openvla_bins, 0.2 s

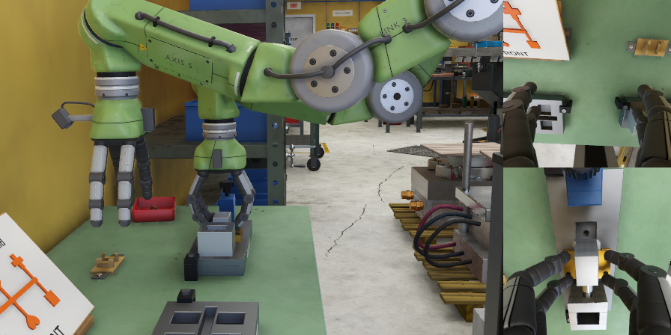R -54 94 1085, 2 98 18, 100 -1 -6, 43, tips 19 -29 147, 18 30 147, -18 28 147, -18 -28 147. L -181 51 845, 2 98 18, 3 -18 98, 126, tips 18 74 147, 18 -74 147, -18 -74 147, -18 74 147. Base. Camera 353, -2 -98 -18

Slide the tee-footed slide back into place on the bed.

128 127 131 128 128 128 80 128 128 128 128 128 128 128 128 128 128 128 128 128 128 128 128 128 128 255 128 128 128 128 128 128 128 128 128 128 128 128 128 128 128
